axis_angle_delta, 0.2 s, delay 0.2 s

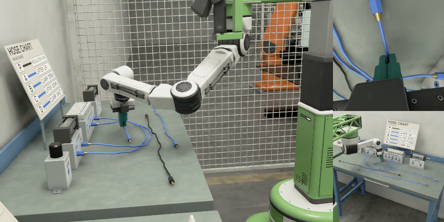R 805 -75 60, 6 -27 -96, 97 23 0, 5. Base. Camera 778 1366 503, -11 -96 -27, -99 13 -4

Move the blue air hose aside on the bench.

position: 1.3 0.2 -2.6; rotation: 0.87 0.14 -0.47 17.3; gripper: 0.0
